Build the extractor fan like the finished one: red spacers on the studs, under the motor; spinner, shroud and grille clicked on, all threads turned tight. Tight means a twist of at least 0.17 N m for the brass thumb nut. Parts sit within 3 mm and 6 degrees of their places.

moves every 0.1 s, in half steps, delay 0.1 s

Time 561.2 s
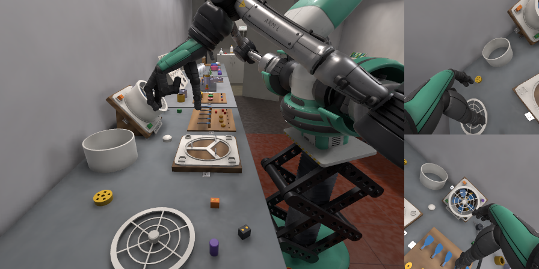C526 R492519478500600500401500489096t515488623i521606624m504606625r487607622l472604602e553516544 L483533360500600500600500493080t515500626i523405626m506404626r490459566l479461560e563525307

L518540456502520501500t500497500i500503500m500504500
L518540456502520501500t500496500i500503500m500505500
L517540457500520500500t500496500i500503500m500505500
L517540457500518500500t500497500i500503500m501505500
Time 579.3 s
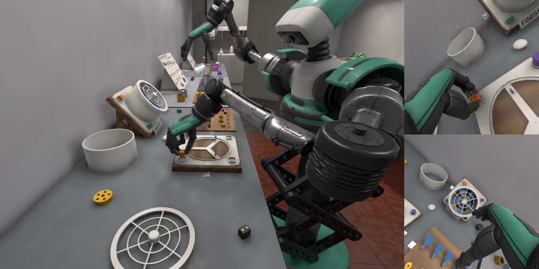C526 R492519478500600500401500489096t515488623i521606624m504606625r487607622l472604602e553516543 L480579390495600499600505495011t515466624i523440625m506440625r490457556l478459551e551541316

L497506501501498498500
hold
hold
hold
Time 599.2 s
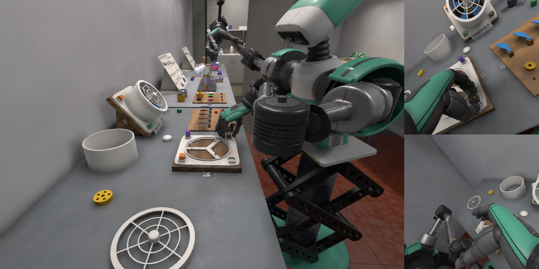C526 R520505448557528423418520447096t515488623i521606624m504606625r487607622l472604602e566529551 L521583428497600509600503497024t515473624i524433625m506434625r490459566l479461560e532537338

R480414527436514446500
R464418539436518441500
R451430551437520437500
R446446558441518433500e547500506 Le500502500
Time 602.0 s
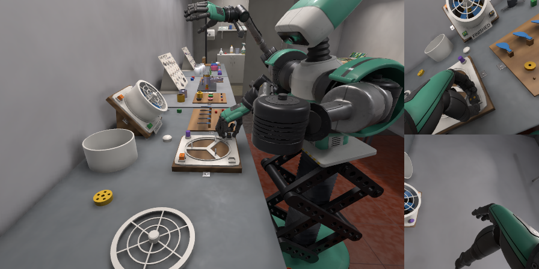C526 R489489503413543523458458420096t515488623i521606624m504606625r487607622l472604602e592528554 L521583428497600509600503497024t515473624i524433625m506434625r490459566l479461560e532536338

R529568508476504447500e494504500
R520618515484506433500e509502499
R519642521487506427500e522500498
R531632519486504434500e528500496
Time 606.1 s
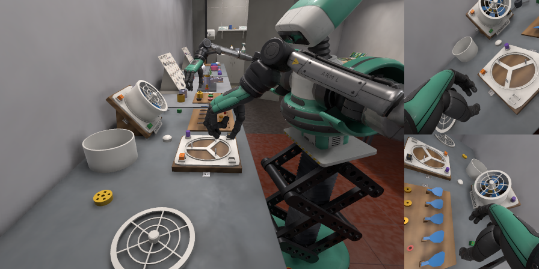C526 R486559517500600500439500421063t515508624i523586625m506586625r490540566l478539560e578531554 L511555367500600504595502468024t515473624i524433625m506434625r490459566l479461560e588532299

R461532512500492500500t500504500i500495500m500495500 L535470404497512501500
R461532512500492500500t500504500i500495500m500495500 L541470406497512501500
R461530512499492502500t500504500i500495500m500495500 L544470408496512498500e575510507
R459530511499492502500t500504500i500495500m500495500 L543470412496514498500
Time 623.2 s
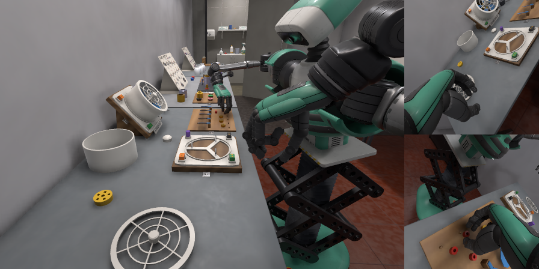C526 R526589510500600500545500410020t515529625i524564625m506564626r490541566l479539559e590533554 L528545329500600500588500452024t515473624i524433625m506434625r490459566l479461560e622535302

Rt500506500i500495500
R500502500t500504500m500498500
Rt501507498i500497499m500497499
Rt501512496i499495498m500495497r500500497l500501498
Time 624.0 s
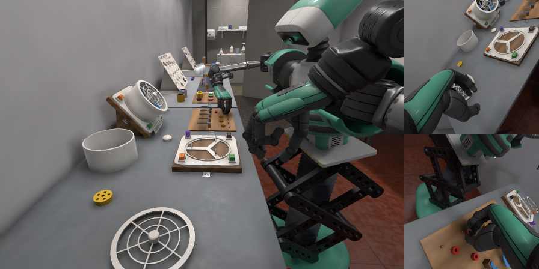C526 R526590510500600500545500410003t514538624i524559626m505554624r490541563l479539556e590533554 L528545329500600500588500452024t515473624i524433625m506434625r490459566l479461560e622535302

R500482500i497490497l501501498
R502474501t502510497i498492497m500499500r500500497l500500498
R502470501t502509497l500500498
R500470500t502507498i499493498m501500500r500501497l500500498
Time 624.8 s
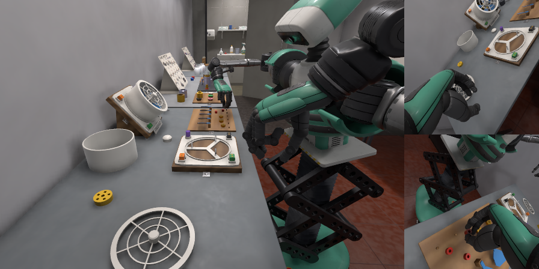C526 R526582510500600500544500410005t515537624i524559626m507555624r490541557l479541552e591533554 L528545329500600500588500452024t515473624i524433625m506434625r490459566l479461560e622534302

Rt501505499i499493498m500501501l500500501
R499498497m500501500
R496488483t502506499
R494476463501500498500t502505499i499495498
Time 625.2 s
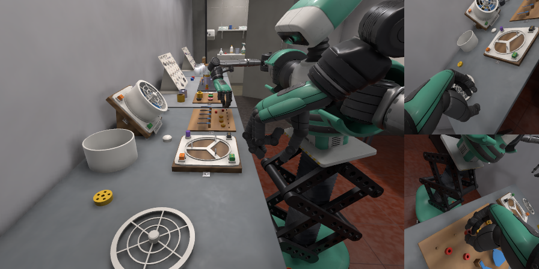C526 R526581510500600500544500410005t514537624i524559626m506555625r490542558l478541553e590533554 L528545329500600500588500452024t515473624i524433625m506434625r490459566l479461560e622534302

R487478432502500496500t502504499
R482486408500500496500t502503499i499496499m500501501r500499501l501500501
R477492393500500496500r500499502l501500502
R478492391500500496500
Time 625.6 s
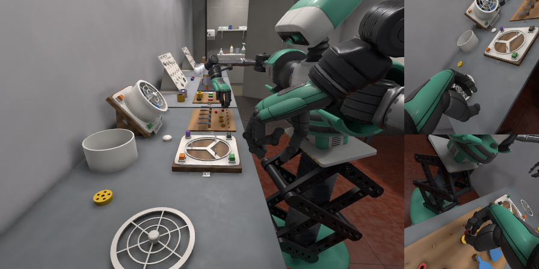C526 R523577495502600500545499410006t515537624i524559626m506555625r490542559l479541553e582533554 L528545329500600500588500452024t515473624i524433625m506434625r490459566l479461560e622534302

R478492389500500496500t501502499m500501500
R478492389i499497499r500500501l500499501e405504474
R477492389499500497500t501502500m500502501r500500502l500499502e402500464
R476490391500500496500t501504499i499494498m500501500e405498459
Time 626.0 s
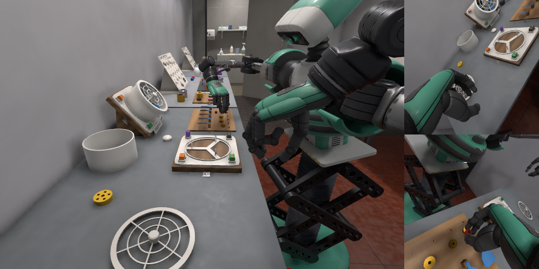C526 R518576472505600501545499411006t515536624i524559626m506556625r490541561l478540555e562535551 L528545329500600500588500452024t515473624i524433625m506434625r490459566l479461560e622534302

R478492391t502509497i499492497m500498499r500500499l501501499
R478492389499500497500t502508498i499494498r500500497l501501498
R477492389499500497500
R476492391500502496500t502509498i498493498r500501497l500500498e416496425
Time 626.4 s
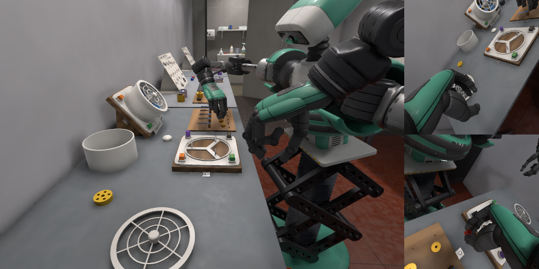C526 R514574449508600501545497411006t515536624i524558626m506556625r490541560l479540554e542535540 L528545329500600500588500452024t515473624i524433625m506434625r490459566l479461560e622534302

R476492391500502496500i499494498l500500498e425492419
R478492396t501507498i499495498m500499500r500501498l500501498e435492417
R481502414499500497500t501504498e451498430
R486516438t501503499i499496499m500501500r500500501l500500501
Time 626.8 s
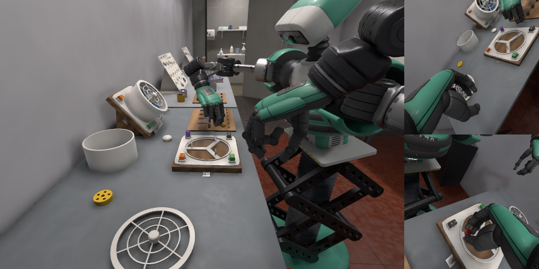C526 R509573427511599502545496411006t515537624i524558626m506556625r490542557l478541552e526534523 L528545329500600500588500452024t515473624i524433625m506434625r490459566l479461560e622534302

R490526468t501503499i499497499r500499502l501499502
R496528490t501505499i499495499m500499500r500499503
R500520500t501508498i499493498m500497499r500500501
Rt502509498r500501498l500501499
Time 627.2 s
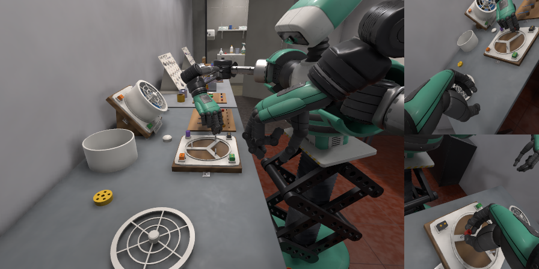C526 R507578421512599501545496411006t515536624i524558626m506556625r490541560l479540554e522536516 L528545329500600500588500452024t515473624i524433625m506434625r490459566l479461560e622534302

Rt502508498i499495498m500498499l500501498
Rt502505498m500500499
Rt501503499i499497499m500501500r499500500l501500500
R502504501499500508500r500499502l500499502
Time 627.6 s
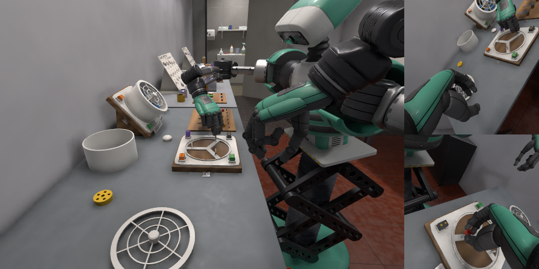C526 R507578421512599501544496411006t515536624i524558626m506556624r490542557l478541552e522537517 L528545329500600500588500452024t515473624i524433625m506434625r490459566l479461560e622534302

R502506501498500514500t501505499i498495498m500499500r500499503
R502504501497500512500t501508498i498493498m500497500r500500501l500500501
Rr500501498l501501499
Ri499495498m500499499l501501498
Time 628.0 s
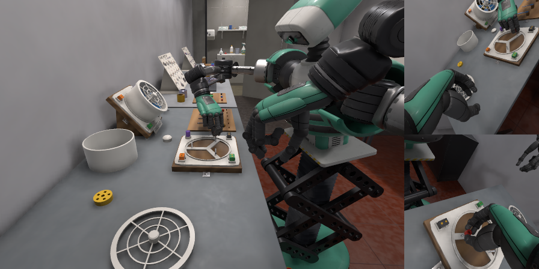C526 R507579421505600500545498411006t515536624i524558626m506555625r490542560l478541554e523536518 L528545329500600500588500452024t515473624i524433625m506434625r490459566l479461560e622534302

Rt501506498m500500499
Rt501504499i499497499m500501500r500500501l500499500
R500504500t501503499r500499502l500499502
R500508500t501506498i499494498m500499499
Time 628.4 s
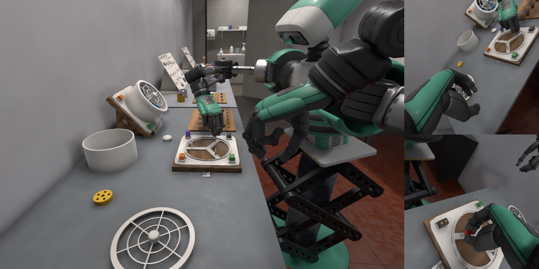C526 R507579421505600500545498411007t515536624i524559626m506556625r490542558l479541553e523536518 L528545329500600500588500452024t515473624i524433625m506434625r490459566l479461560e622534302

R500508500m500498499r499500500l500500501
Rr500501499l500501499
Rt501509498i499493498m500498500r500501498
Rt502511497i498492497m500497499r500501498l500501498
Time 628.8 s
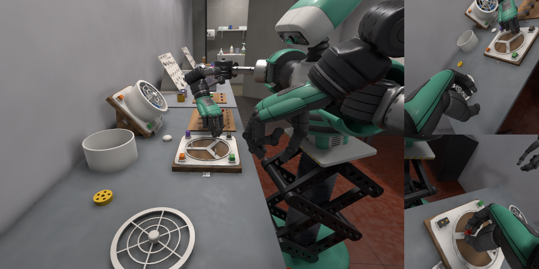C526 R507580421505600500545498411006t515536624i524558625m506556625r490542559l478541553e523537518 L528545329500600500588500452024t515473624i524433625m506434625r490459566l479461560e622534302

Rr500501498
R500508500t502508498i499494498m500498499
R500514500t501506498i499495498m500499499
R500520500t501504499i499496499m500501500r500499500
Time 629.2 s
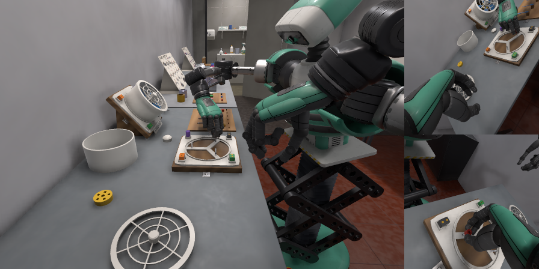C526 R507581421505600500545498411005t515536625i524558625m506555625r490543557l478542552e523537518 L528545329500600500588500452024t515473624i524433625m506434625r490459566l479461560e622534302

R500520500r500499501l501499501
R500520500i499496499r500499502l501499502
R500518500r500499502
hold
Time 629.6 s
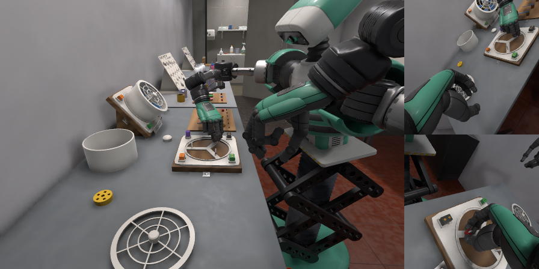C526 R507585421505600500545498411007t515536625i524558626m506556625r490542558l479541553e523539518 L528545329500600500588500452024t515473624i524433625m506434625r490459566l479461560e622534302

R500504500t500504499r500500501l500500501
hold
Rr500500501
Rt501503499i499497499
Rt500501500i500499500
Rt500499500i500501500r500500499
Rt500499500i500501500m500502500
Rt500498500i500502500m500503500
Rt500497500i500503500m500504500
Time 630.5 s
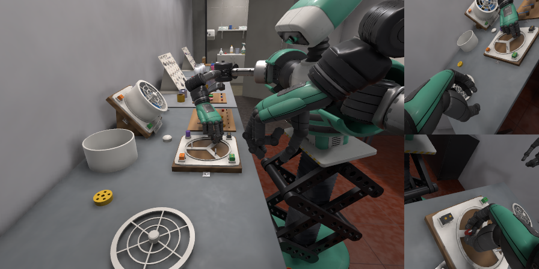C526 R507586421505600500545498411009t515535625i524560626m506557625r490541559l478541554e523540518 L528545329500600500588500452024t515473624i524433625m506434625r490459566l479461560e622534302

Rt500495500i500504500m500506501r500500501
Rm500506501r500500502l500499502
Rt500498500i500501500m500506501r500500503l500499504
Rm500505501r500501503
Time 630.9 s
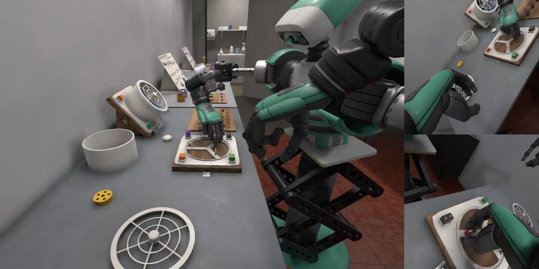C526 R507586421505600500545498411018t515530625i524564626m506562625r490541561l478540555e523540518 L528545329500600500588500452024t515473624i524433625m506434625r490459566l479461560e622534302

Rr500500502l501499503
Rr500500502l501500501
Rl501500501
Rr500500502l500500501
Rr500499501
Rm500501501
Rr500499501
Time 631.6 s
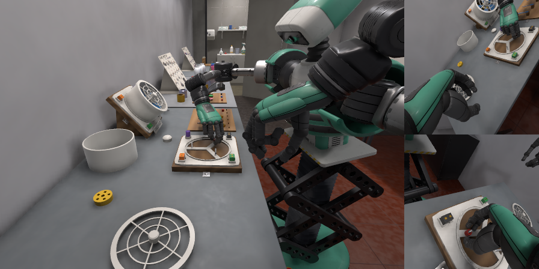C526 R507586421505600500545498411019t515530625i524563626m506565625r490540566l479539560e523540518 L528545329500600500588500452024t515473624i524433625m506434625r490459566l479461560e622534302

hold
Rm501500501
R500496500
R500476500e498482499
R500450504
R502428522m499499500
R503422545500502500500m499499499
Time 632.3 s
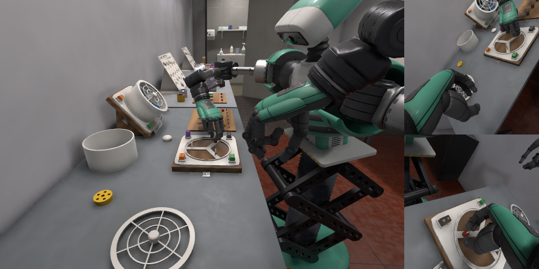C526 R507581422505600500545498411019t515530625i524563626m507565626r490540566l479539560e523537519 L528545329500600500588500452024t515473624i524433625m506434625r490459566l479461560e622535302

R506444576500504500500
R506472600501506503500e561488577
R507492613501508503500e573496580
R509498616500506500500e581500577
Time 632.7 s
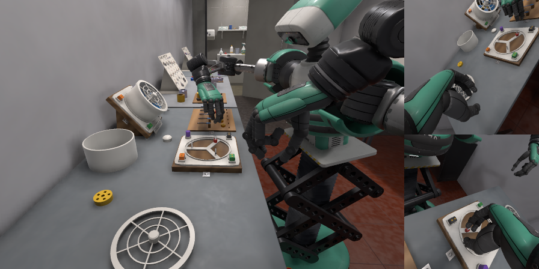C526 R508570436503600499542498409019t515530625i524563626m506564625r490540566l479539560e531533530 L528545329500600500588500452024t515473624i524433625m506434625r490459566l479461560e622534302

R509502616500506500500
R507502615502506501500
R507502615502506501500
R509502614502506501500
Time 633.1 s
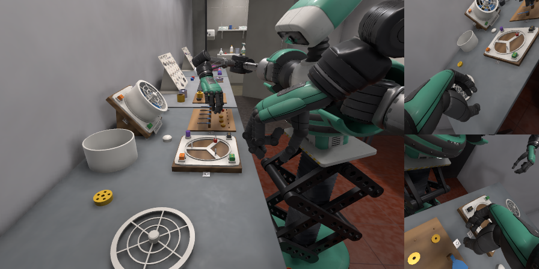C526 R510569460502600499538498407019t515530625i524563626m506564625r490540566l479539560e549534544 L528545329500600500588500452024t515473624i524433625m506434625r490459566l479461560e622534302

R507502615502506501500
R507500615502506501500i500501500
R507500615502506501500
R507502615502506501500
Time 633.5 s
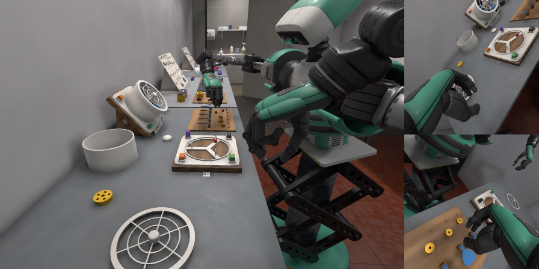C526 R512569483501600499534499406019t515530625i524564626m506564625r490540566l479539560e567534552 L528545329500600500588500452024t515473624i524433625m506434625r490459566l479461560e622534302

R507506615502506501500
R506514611502506501500
R505538588e539504505
R502560559500502500500e525506502
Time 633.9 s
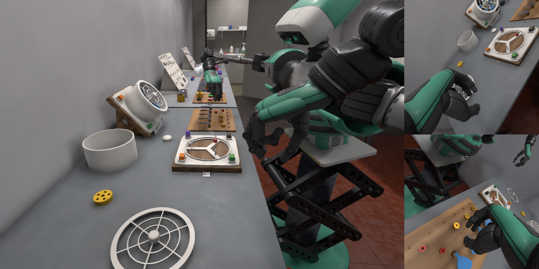C526 R514570507500600499529499404019t515530625i524564626m506564625r490540566l479539560e580533554 L528545329500600500588500452024t515473624i524433625m506434625r490459566l479461560e622534302

R499562528e513506501
R500550511
R500526500
hold
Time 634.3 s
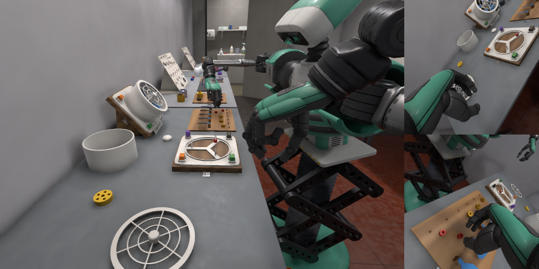C526 R514582515500600499528499404019t515530625i524564626m506564625r490540566l479539560e584534554 L528545329500600500588500452024t515473624i524433625m506434625r490459566l479461560e622535302

hold
R500500500
R500504500
R502516501503502499500
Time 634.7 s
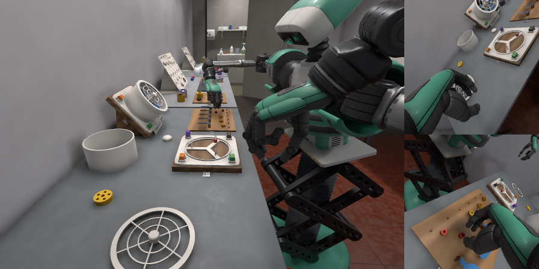C526 R514583514500600499529499404019t515530625i524564626m506564625r490540566l479539560e584534554 L528545329500600500588500452024t515473624i524433625m506434625r490459566l479461560e622535302

R501530503
R501536503
R500534500t500504500i500495500m500497500
R500520500t500506500i500493500m500495500
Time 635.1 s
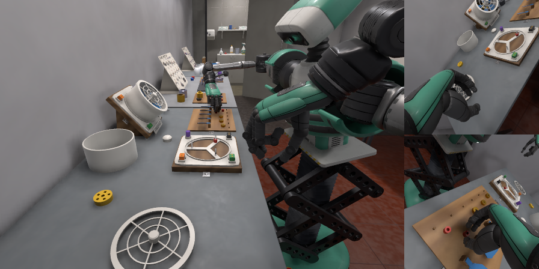C526 R515589515501600500528500404019t515530625i524564626m506564625r490540566l479539560e584534554 L528545329500600500588500452024t515473624i524433625m506434625r490459566l479461560e622535302

Rt500506499i500493499
Rt500503499i500497499m500499500
Rt501508498i499496499m500498499r500500499l500500499
Rt501512496i499494498m500495498r500500497l501500497
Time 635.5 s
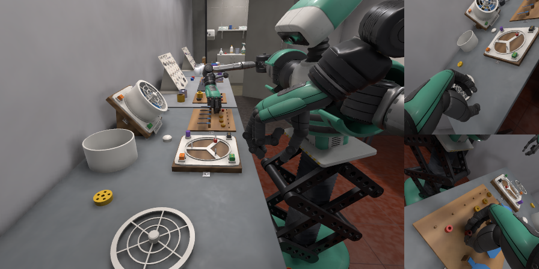C526 R514590515500600501528500404010t515534624i524558625m506559625r490540566l479539560e584534554 L528545329500600500588500452024t515473624i524433625m506434625r490459566l479461560e622535302

Rt502515495i498492497m500494497
Rr500500497l501501497
Rr500500497l501500497
R500492500l500500498
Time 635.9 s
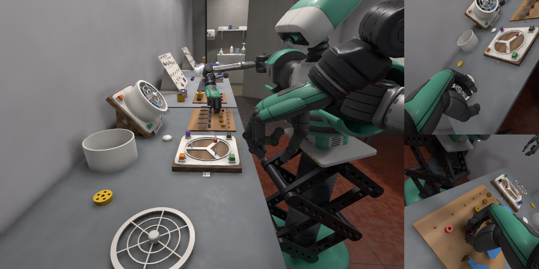C526 R515591515501600500528500404004t515538623i524557625m506558624r491540562l479540556e584534554 L528545329500600500588500452024t515473624i524433625m506434625r490459566l479461560e622535302

R500482500t501511496i499492497r500500497l500500498
R500474500l500500498
R500470500r499500497l500501498
R500468500
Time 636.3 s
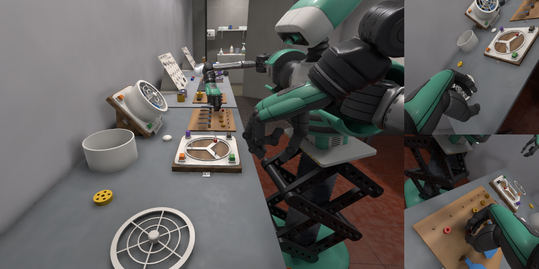C526 R515587515500600501528500404004t515538623i524556625m506558624r491540559l479539553e584534554 L528545329500600500588500452024t515473624i524433625m506434625r490459566l479461560e622535302

R500470500
R500482500t501511497i498493498r500501499l500501499
hold
R500500500
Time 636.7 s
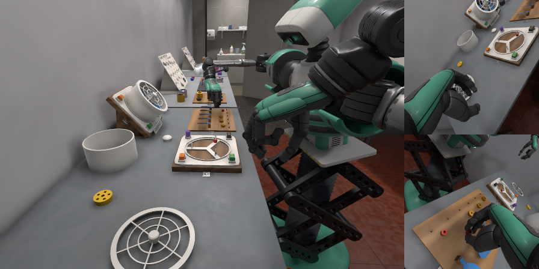C526 R515582515500600500528500404004t515538624i524556625m506558624r490541557l478541552e584534554 L528545329500600500588500452024t515473624i524433625m506434625r490459566l479461560e622535302

Rr500501499l500501499
R501498498
R498486484
R492476466t501510496r500502499
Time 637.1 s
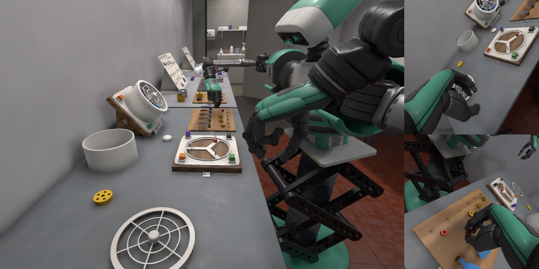C526 R515582514501600500528500404004t515538624i524556625m506558624r490542556l478542551e584534554 L528545329500600500588500452024t515473624i524433625m506434625r490459566l479461560e622535302

R483480437t501509497i498494498
R477488415
R474492401t501511496i499493497
R473492398
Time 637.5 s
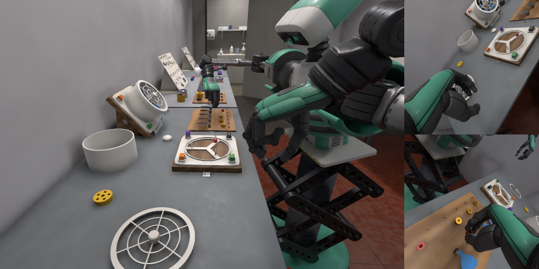C526 R511578500501600501528501404005t515537624i523557625m506558624r490543556l478542551e578534554 L528545329500600500588500452024t515473624i524433625m506434625r490459566l479461560e622535302

R474494396i499493497
R474494396e424498480
R474494396e424496473
R473492398
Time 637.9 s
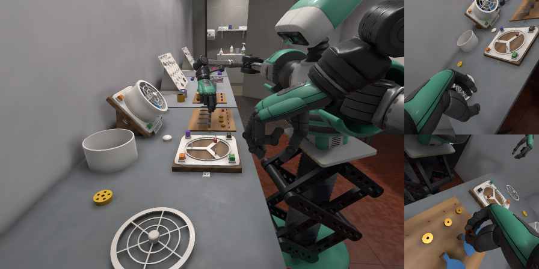C526 R505577479501600501528501404004t514538624i524556625m506558624r490543556l478542551e562535551 L528545329500600500588500452024t515473624i524433625m506434625r490459566l479461560e622535302

R475494399
R473492398
R473492398
R473494398
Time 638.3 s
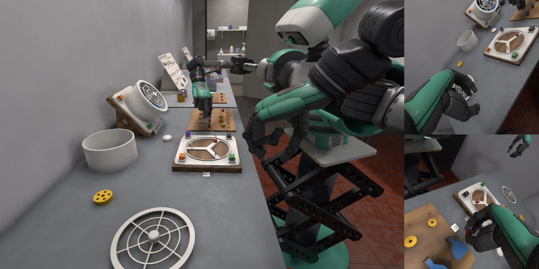C526 R499575458500600501528501404004t514538624i524556625m506558624r490543556l478542551e546535542 L528545329500600500588500452024t515473624i524433625m506434625r490459566l479461560e622534302

R473494398
R473494398500498500500e432490429
R474492396e438488425
R471492397e444490421
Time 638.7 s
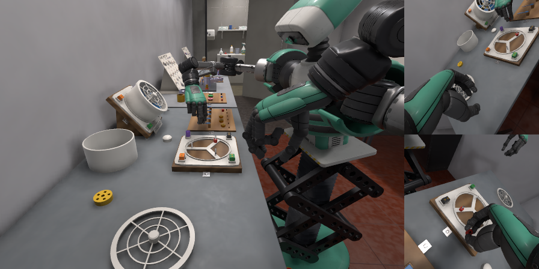C526 R493574436501600501529501404004t514538624i524556625m506558624r490543556l478542551e530534529 L528545329500600500588500452024t515473624i524433625m506434625r490459566l479461560e622534302

R472494400e450494417
R474496405e458494418
R478504422e471498434
R483518446
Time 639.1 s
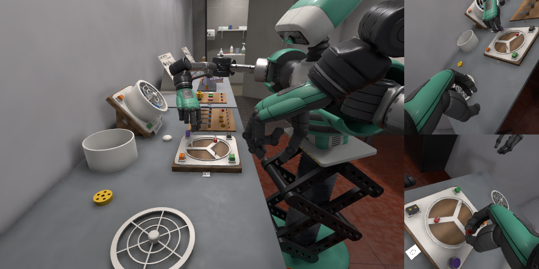C526 R488573416501600501529501404004t514538624i524556625m506558624r490543556l478542551e519532511 L528545329500600500588500452024t515473624i524433625m506434625r490459566l479461560e622534302

R491528475
R496528494
R499518502t503511497m500495498
hold
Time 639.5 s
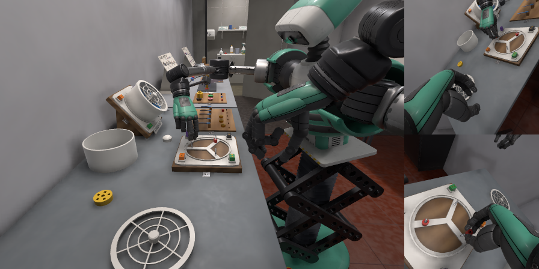C526 R486578411501600501529501404004t514538624i524556625m506558624r490543556l478542551e516534505 L528545329500600500588500452024t515473624i524433625m506434625r490459566l479461560e622534302

hold
hold
R499502502
R499504502
